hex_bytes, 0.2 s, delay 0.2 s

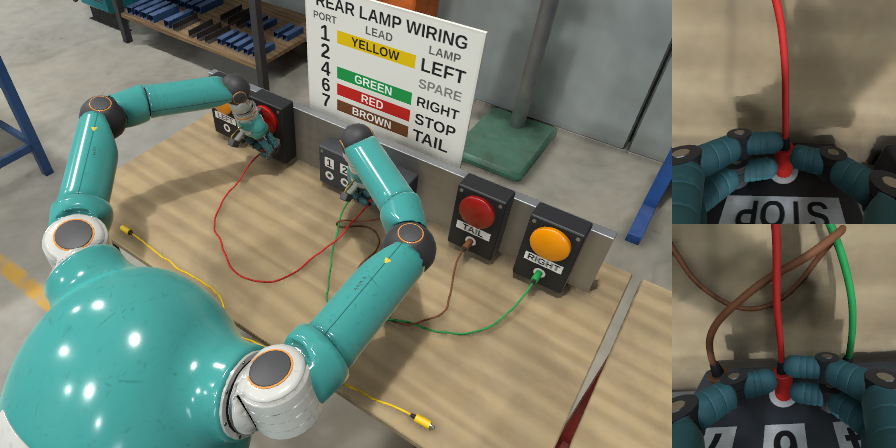R 83 883 989, 18 95 25, -80 0 59, 6, tips 0 -14 131, 12 8 130, -12 11 132. L -196 884 1195, 18 95 24, -79 0 62, 6, tips 0 13 130, 12 -9 130, -12 -12 132. Base. Camera 930, 0 69 72, 100 0 0

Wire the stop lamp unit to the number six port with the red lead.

800800800800800800E4080076683F80088E82680088E832800800800800800800DF18008B584C80075983380074E832800800800
